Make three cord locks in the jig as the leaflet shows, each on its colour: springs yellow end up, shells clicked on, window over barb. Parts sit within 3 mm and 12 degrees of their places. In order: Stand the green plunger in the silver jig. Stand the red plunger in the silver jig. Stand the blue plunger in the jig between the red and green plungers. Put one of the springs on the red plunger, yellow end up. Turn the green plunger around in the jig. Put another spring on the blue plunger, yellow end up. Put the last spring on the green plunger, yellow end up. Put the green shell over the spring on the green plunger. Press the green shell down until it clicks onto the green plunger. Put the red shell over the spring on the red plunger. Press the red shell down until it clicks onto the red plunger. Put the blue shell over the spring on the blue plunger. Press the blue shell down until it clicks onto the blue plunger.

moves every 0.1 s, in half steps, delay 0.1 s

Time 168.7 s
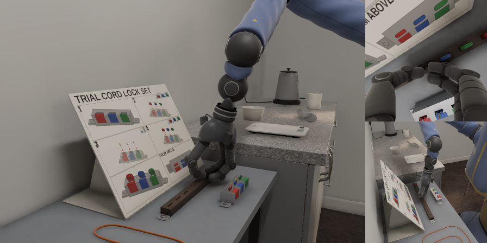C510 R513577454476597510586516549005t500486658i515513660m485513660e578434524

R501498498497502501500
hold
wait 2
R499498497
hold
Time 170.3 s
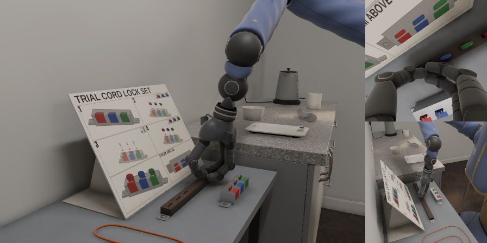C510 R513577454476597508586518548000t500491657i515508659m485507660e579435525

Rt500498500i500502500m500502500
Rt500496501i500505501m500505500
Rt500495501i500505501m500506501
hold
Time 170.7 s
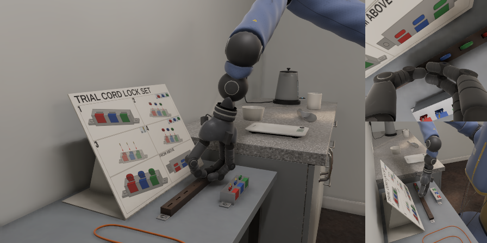C510 R513577454476597508586518548000t500488658i515510660m485510660e579435525

Rm500502500
R499498497503498499500
R501496498
R502496497501498498500
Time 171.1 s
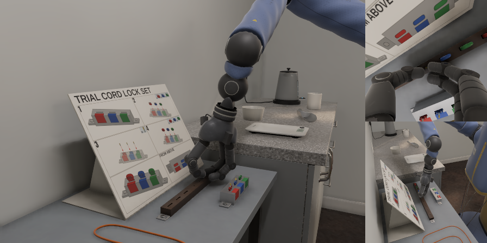C510 R513577454476597509586517549005t500486658i515513660m485513660e578435525

R501498498501498498500
R499500497
hold
hold
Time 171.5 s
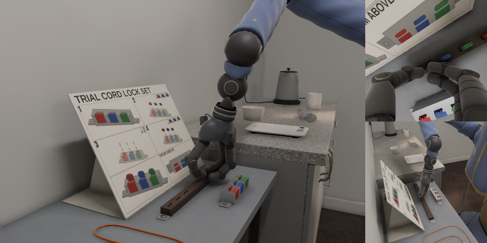C510 R513577454477597509585516550005t500486658i515513660m485513660e578435524

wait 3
Rt500505500i500495500m500495500
hold
Rt500505500i500495500
Rt500501500i500499500m500499500
Rt500501499i500499499m500499499
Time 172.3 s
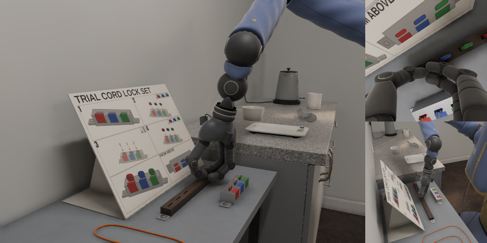C510 R513577454477597509585516550000t500490658i515508660m485508660e578435524

Ri500499499
hold
Rm500499500
hold
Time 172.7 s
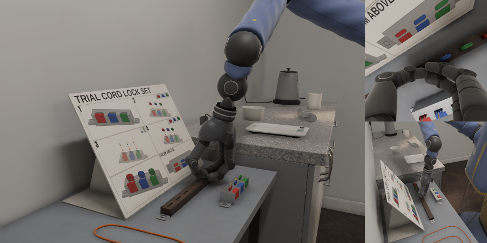C510 R513577454477597509585516550000t500491658i515507660m485508659e578435524

Rm500500501
Rt500498500i500502500m500502500
Rt500495501i500505501m500505501
Rt500495501i500506500m500505500
hold
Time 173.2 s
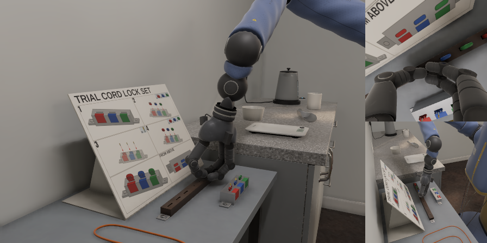C510 R513577454477597509585516550000t500489658i515509660m485509660e578435524

Ri500502500m500502500
hold
hold
hold
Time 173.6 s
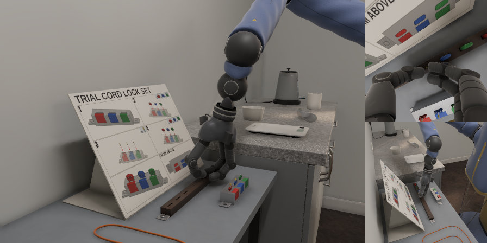C510 R513577454477597509585516550004t500486658i515513660m485513660e578435524

hold
Rt500505500i500495500m500495500
hold
Rt500505500i500495500m500495500
Rt500500499i500499500m500499500
Rt500501499i500499499m500499499
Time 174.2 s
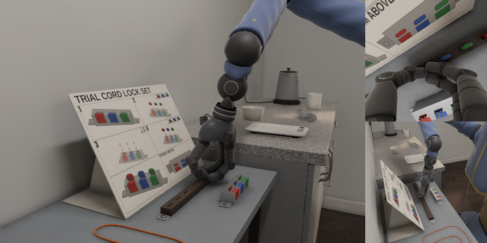C510 R513577454477597509585516550000t500491658i515508660m485508660e578435524

Ri500499499
hold
hold
hold
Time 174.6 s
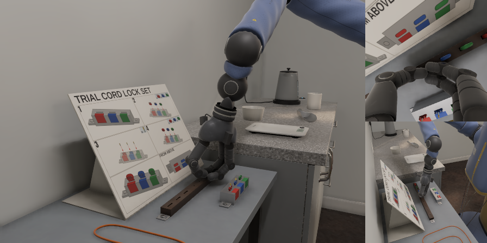C510 R513577454477597509585516550000t500491658i515508659m485507659e578435524

Rt500498501i500502501m500502501
Rt500495501i500505501m500505501
Rt500494501m500505501
Ri500504500
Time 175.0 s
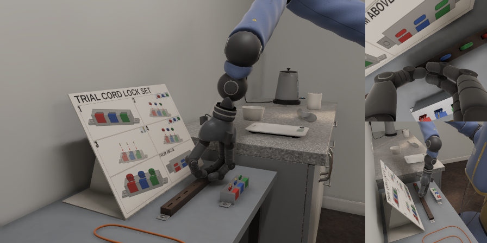C510 R513577454477597509585516550000t500488658i515510660m485510660e578435524

Rt500498500
hold
R501498498501502503500
hold
R501498498501502503500
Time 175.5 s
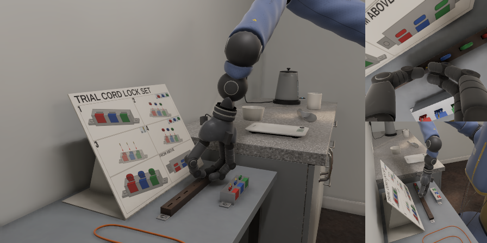C510 R513577454476597509586517549005t500485659i515513660m485512660e578435524

hold
R499500497
hold
hold
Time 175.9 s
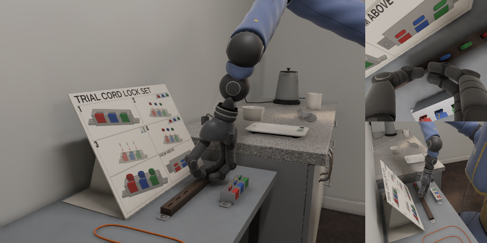C510 R513577454475596510586518548005t500485659i515513660m485513660e578435524

hold
hold
R502496497498498499500
R501496498498498496500
hold
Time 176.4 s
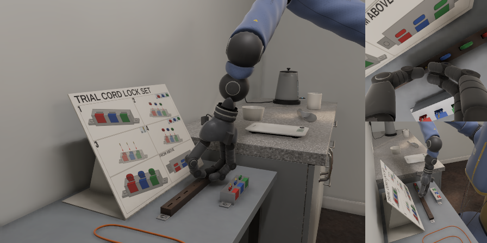C510 R513577454475597509585517549005t500485659i515513660m485513660e578435525

hold
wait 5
Rt500505500i500495500m500495500
hold
Rt500505500i500495500m500495500
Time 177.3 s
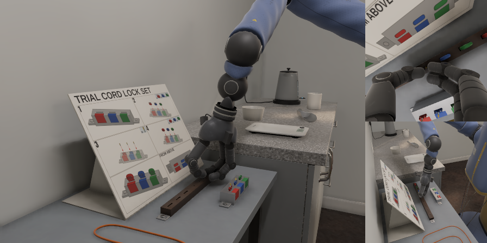C510 R513577454476597508586517549001t500488659i515511660m485511660e579435525

Rt500501499i500499499m500499499
Rt500501499i500499499m500499499
Rt500501499m500499499
hold
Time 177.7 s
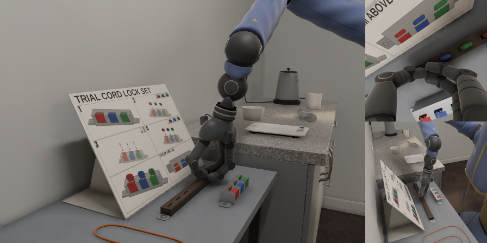C510 R513577454476597508586517549000t500491658i515508659m485508660e579435525

hold
hold
Rt500498501i500502501m500502501
Rt500495501i500504501m500505501
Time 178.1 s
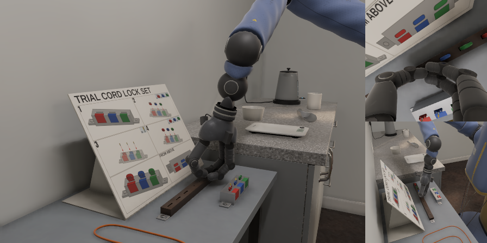C510 R513577454476597508586517549000t500491658i515508659m485507659e579435525

Rt500495501i500505501m500506501
hold
Rt500498500m500502500
hold
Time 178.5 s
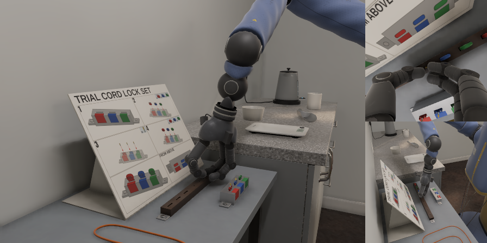C510 R513577454476597508586517549004t500486659i515512660m485513660e579435525

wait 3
Rt500505500i500495500m500495500
hold
Rt500505500i500495500m500495500
Rt500501499i500499499m500499499
